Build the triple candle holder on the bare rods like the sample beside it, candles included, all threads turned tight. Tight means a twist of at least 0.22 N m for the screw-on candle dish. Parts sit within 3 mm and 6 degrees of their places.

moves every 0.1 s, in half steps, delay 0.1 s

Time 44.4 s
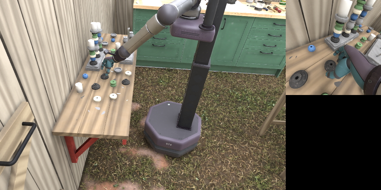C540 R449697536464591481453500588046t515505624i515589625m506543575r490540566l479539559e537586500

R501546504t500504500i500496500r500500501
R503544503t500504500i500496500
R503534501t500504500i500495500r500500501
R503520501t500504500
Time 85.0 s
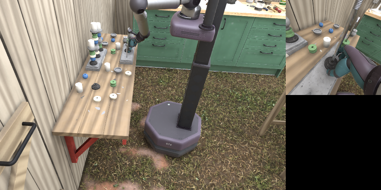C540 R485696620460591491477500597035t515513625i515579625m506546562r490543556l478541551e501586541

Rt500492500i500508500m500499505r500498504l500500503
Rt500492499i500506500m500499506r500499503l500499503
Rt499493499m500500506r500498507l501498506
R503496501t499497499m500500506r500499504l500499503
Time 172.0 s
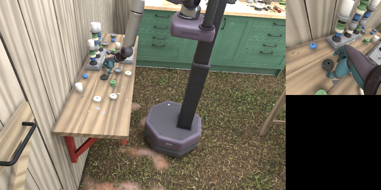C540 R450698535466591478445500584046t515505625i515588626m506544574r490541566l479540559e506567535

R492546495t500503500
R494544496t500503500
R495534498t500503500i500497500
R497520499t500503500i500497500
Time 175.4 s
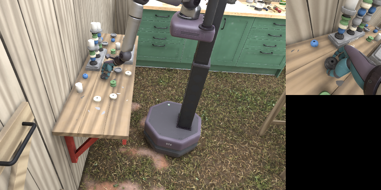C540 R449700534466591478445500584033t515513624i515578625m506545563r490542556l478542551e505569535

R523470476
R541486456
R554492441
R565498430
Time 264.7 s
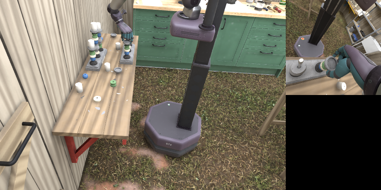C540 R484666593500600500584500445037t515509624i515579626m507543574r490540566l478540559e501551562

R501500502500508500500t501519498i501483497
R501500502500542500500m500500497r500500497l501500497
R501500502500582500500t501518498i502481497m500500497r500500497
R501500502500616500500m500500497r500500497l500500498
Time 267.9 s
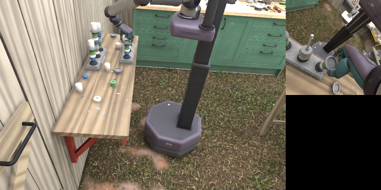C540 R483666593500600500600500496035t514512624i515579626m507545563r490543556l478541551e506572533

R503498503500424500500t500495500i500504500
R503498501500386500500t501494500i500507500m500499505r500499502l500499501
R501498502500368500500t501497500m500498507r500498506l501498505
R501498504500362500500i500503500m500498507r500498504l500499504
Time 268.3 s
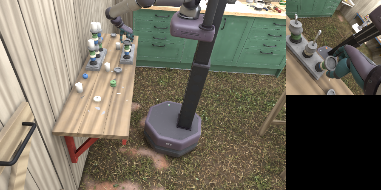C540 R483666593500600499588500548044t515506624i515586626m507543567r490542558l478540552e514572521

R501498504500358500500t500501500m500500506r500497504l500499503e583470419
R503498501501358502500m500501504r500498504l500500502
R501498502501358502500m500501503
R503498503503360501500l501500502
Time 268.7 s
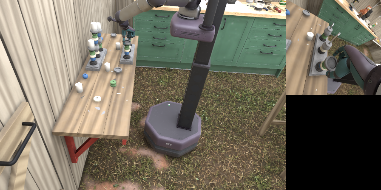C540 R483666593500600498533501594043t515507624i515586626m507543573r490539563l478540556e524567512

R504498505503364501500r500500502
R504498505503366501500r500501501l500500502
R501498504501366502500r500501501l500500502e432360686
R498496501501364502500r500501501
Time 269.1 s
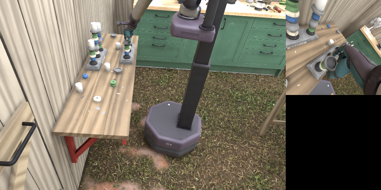C540 R484666595502600500447501585043t515507624i515586626m507543574r490540565l478540558e521541529

R497496493497364503500
R500496489497366503500
R501496491495368504500
R502496495494370502500e480492649
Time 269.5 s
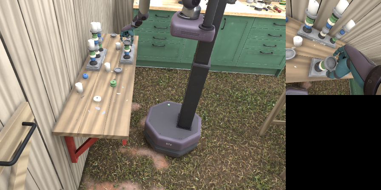C540 R483666594501600501405501530043t515507624i515586626m507543574r490540566l478540559e513533554

R501496497496372501500
R504498499496370501500
R506498500498366501500e485520568
R508498503497362499500
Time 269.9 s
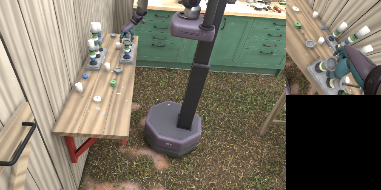C540 R482666593500600501415500447043t515507624i515586626m507543574r490540566l478540559e510533578

R508500503497360499500
R508500503499360498500e470550499
R508500503499360498500
R508498503499360498500
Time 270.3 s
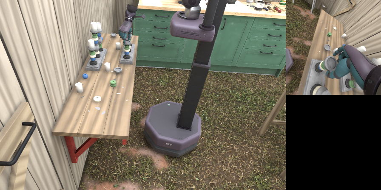C540 R483666593499600500472500404043t515507624i515586626m507543574r490540566l478540559e507538580

R506498504499360498500
R504498505500362500500
R503500503500366500500
R503500501500382500500t500505500i499496500
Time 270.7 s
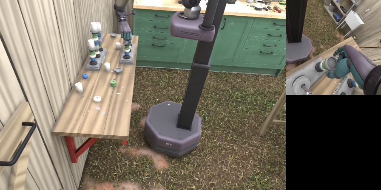C540 R483666593499600500560500420043t515507624i515586626m507543574r490540566l478540559e502547572

R503500501499422498500
R501500502i500496500
Rt500499500i500495500
R503500501t500499500
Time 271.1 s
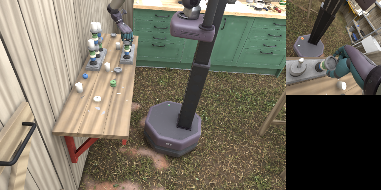C540 R483666593500600499584499445037t515511624i515582626m507543574r490540566l478540559e501549567

Ri500495500
Rt500505500
Rt500512500i501490499m500500498r500500497l501500498
R503500501501512502500t501518498i502484497m500500497
R503500501500550500500i502483497m500500497r500500497l501500497
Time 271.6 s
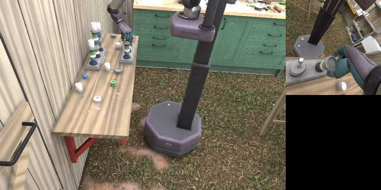C540 R483666593500600499583499445034t515512625i515579626m507543573r490540565l479540558e501549567

R503500501500590500500t501518498i501481497m500500497r500500497
R501498502500622500500i501482497m500500497r500500497l500500498
R501498502500634500500m500500497r500500497l500500498
R501498502500638500500m500500497r500500497l500501498
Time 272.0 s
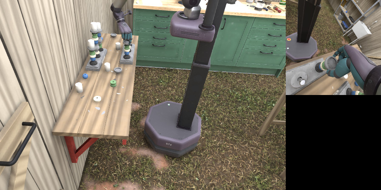C540 R483666593500600500553500416034t515512624i515578625m507544569r490540562l479540556e502547572

R501498502500640500500
R501500502500640500500t502518497m500500497r500501497l500501498
R501500504501640502500
R501498502501638502500
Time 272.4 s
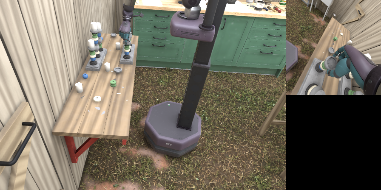C540 R483666593501600500464500407034t515512624i515578625m507544565r490541558l479541553e507538580

R501498502501638502500m500501498r499501499l500501498
R501498504500636500500e520470462
R503500503500636500500e509488411
R503500503502634499500m500501499r500502499e508500375
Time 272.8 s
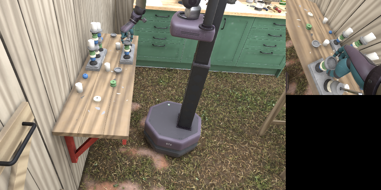C540 R483666593500600499411500454034t515512624i515578625m507544563r490541557l478542551e510533579

R503498503502634499500
R504498505502632499500
R506500504502632499500e539524327
R506500504504634499500
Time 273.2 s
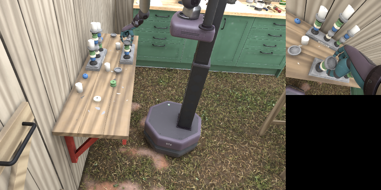C540 R483666593500600499405501532034t516513624i515578625m507545563r490543556l478542551e512532558

R507500502504634499500t498518498
R503500497500632500500e576628289
R500500496501628502500e566648329
R499498496501630502500
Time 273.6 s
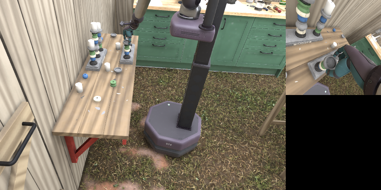C540 R484666594501600499465501594034t518513624i515578625m507545563r490543556l478542551e525550517

R499498498502632499500
R500500500502636499500
R500500500501638497500
R502500499501640497500
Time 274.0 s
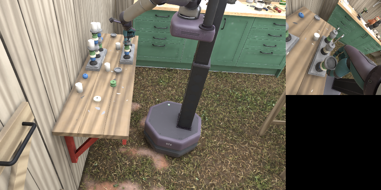C540 R483666593499600499543501590034t514512624i515578625m507545563r490543556l478542551e523568513

R503500501499640496500
R503500501499636498500e420522595
R501500502497632499500t501517498i502484498
R501498502499602498500t501508499i501492499
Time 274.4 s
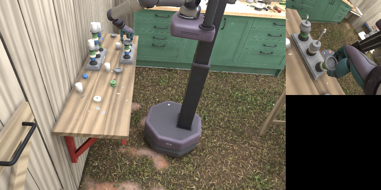C540 R483666593500600500595500530034t514512624i515578625m507545563r490543556l478542551e509573527

R501498502497560499500t501500500i500501500
R503498501498496501500t501498500i500502500
R503498503498438501500t501496500i500504500e528500455
R503498503500394500500t501494500i500507500m500499503r500498502l500499502
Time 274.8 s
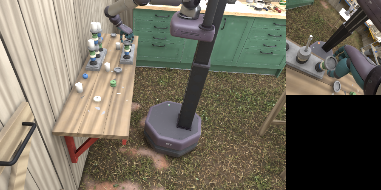C540 R483666593500600500600500497037t514511624i515580625m507545563r490543556l478542551e506572533

R501498502500372500500m500498507r500499504l500499503e571494405
R501496502501362502500t501498500m500498507r500498507l501498506
R499496503501360502500t501501500i500501500m500499507l500499504
R501498502500358500500m500500505r500500504e579460431
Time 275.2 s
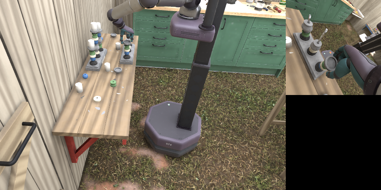C540 R483666593500600499573501568044t515506624i515587625m507543569r490541561l478540555e520569515

R501498502502358499500t500501500r500500502l500500502
R501498502503360501500m500501502r500500502
R501498504501362502500
R504498505501364502500r500500502l501500502
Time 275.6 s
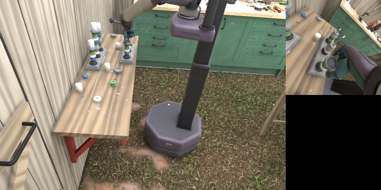C540 R483666593501600499499501600043t515507624i515587625m507544574r490541564l478540558e527556513

R504498505503366501500r500499501
R500496500501366502500e432382704
R496494495500364504500l500499501
R496494491497364503500
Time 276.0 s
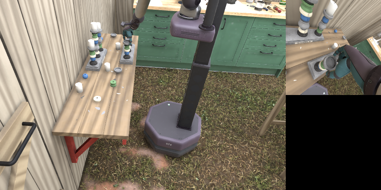C540 R484667595502600501435501576044t515507624i515587625m507544574r490540566l479540559e518538535

R499496492495364504500e464476674
R502496493494364502500e475490653
R503498497496364501500
R504498499496364501500
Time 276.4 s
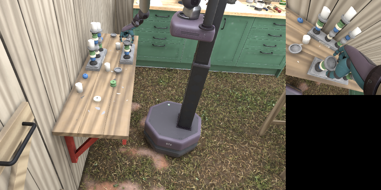C540 R483666593501600501400501497044t515507624i515587625m507544574r490540566l478539560e511532570

R504498500496364501500e485522574
R507498502498362501500
R507498502497360499500
R508498503499358498500
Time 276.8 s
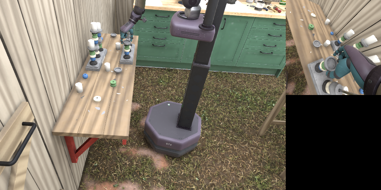C540 R482666593499600500433500425044t515507624i515587625m507544574r490540566l478539560e508536580

R506500504499358498500
R506500504499358498500
R505500502499360498500
R503498503500362500500
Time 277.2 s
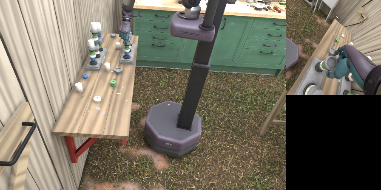C540 R483666593500600500501500400044t515507624i515587625m507544574r490540566l478539560e504542578

R503498503500366500500
R503498503500378500500t500505500i500495500
R503500501499418498500
Rt500505500i500495500
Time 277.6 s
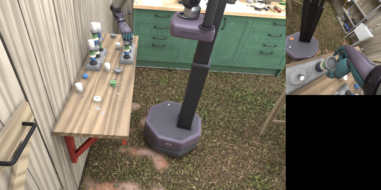C540 R483666593500600500578500437040t515509624i515584625m507544574r490540566l478539560e501549568

Rt500499500i500495500
R503500503500498500500i500495500
Ri500495500
Rt500505500l500500499
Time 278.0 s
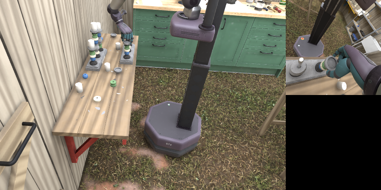C540 R483666593500600499584499445038t515509624i515580625m507544574r490540566l478539560e501549567

Rt500512500i501490499m500500498r500501498l501501498
Rt501518498i502484497m500500497r500500497l501500497
R503500501500506500500t501517498i502483497m500500497r500500497l501501497
R503500501500538500500t501518498i502481497m500500497r500500497
R503498501500578500500m500500497r500500497l501500498
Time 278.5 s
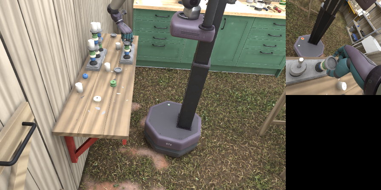C540 R483666593500600500583499444034t515512624i516578625m507544571r490540563l479539557e501549568

R503498501500614500500m500500497r500500497l500500498
R501498502500632500500i501482497m500500497r500500497l500500498
R501498502500638500500
R501500502500640500500t503518498m500500497r500501497l500501498
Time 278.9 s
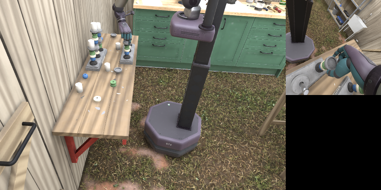C540 R483666593501600500532500405034t514512624i515578625m507544567r490540559l479540554e503545576

R501500502501640502500
R501498504501642502500m500500497l500501498
R501498504500640500500
R501498504500640500500m500501498r499501499l500501499e525460493
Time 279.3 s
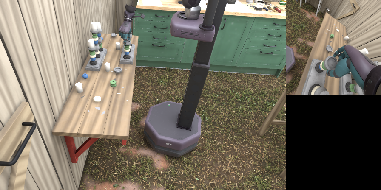C540 R483666593500600500451500413034t516512625i515578625m507544564r490541557l478541552e508537581

R501500504500638500500
R505500502502636499500e511484421
R505500502502634499500r500502499e508496386
R505500502502632499500
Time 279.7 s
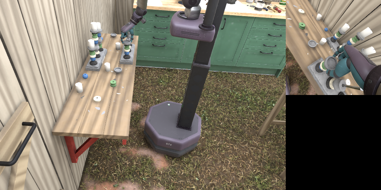C540 R483667593500600499405500467035t516512625i515578625m507545563r490542556l478542551e510533576

R506500504503632501500e523508352
R506500504503632501500
R506500504502634499500
R505500502502634499500t498518497
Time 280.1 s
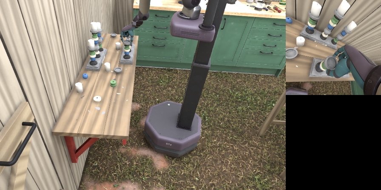C540 R483667594500600500415500553034t518512625i515578625m507545563r490543556l478542551e515535545

R504500500500632500500e577620280
R502500495500630500500e574644307
R500498496500630500500
R499498498502632499500
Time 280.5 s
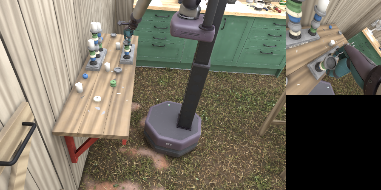C540 R483667594500600499469501595034t518512624i515578625m507545563r490543556l478542551e524548519

R499500498502636499500
R502500499501638497500
R502500499499640498500
R502498499499638498500
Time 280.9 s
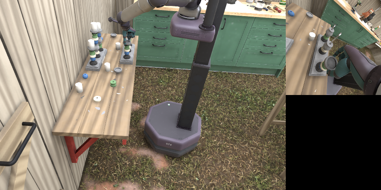C540 R483667593499600500556501583034t515512624i515578625m507545563r490543556l478542551e520570515

R502498499499638498500
R503498501497634499500e424514599
R501498502497614499500t500511499i501489499
R501498502497572499500t500502500i500498500
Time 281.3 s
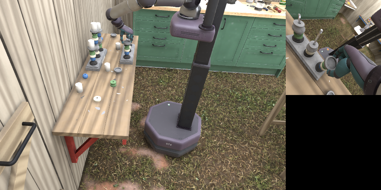C540 R483667593500600500599500516034t515512624i515578625m507545563r490543556l478542551e508573530

R503496501498518501500t501498500i500502500
R503498501498454501500t501496500i500503500
R503498501499406503500t501494500i500507500m500499502r500499501l500499501
R503498501500376500500i500507500m500499505r500499502l500500503e564498409
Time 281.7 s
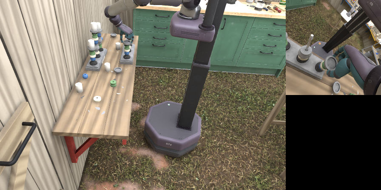C540 R483667593500600499599500511039t515509624i515581625m507545563r490543556l478542551e509572528

R501498504500366500500t500498500i500505500m500498507r500498506l501498505
R501496504502360499500m500499507r500499504l500499503
R501498504501358502500t500501500m500500506r500499507l501498504
R501498502501358502500r500499505
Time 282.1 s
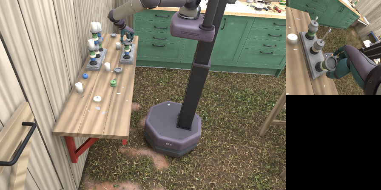C540 R483667593500600499563501578044t515506624i515587625m507543571r490541561l478540556e522568513

R501498502501360502500m500500503l501499503
R501498502503362501500
R504498505503364501500r500500501
R504498505503364501500l500500501
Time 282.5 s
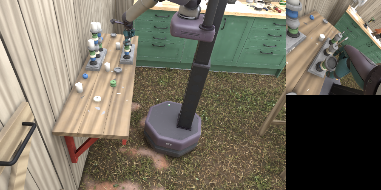C540 R483667593501600498495502600043t515507624i515587625m507543574r490540565l479539559e527557512

R503496501501364502500e430372698
R497494497499364503500
R497494493497364503500
R499496492497364503500
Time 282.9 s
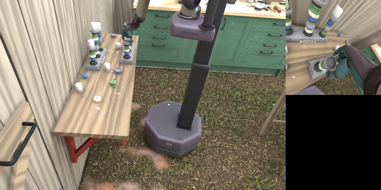C540 R483667595502600501425501566043t515507624i515587625m507543574r490540566l479539559e516536541

R502496493495366504500e473488658
R504498494496366501500
R505498496496366501500e486510608
R506498500496362501500
